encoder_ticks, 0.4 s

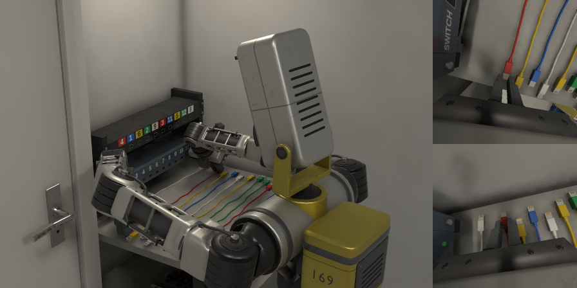R joints 80 27 -73 34 35 -88 89, 627 -466 18, 9 -64 -76, -99 -13 -1, 13. L joints 100 3 -113 52 116 -73 -35, 566 10 18, 3 -12 -99, -98 -19 -1, 10. Torso joints 324. Base. Camera -525 983 832, 58 -73 -37, -78 -63 0
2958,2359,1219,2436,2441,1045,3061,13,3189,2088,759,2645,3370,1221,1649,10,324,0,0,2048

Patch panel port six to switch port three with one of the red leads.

2976,2424,1233,2574,2446,970,3055,0,3239,2110,786,2702,3374,1186,1681,0,324,0,0,2048
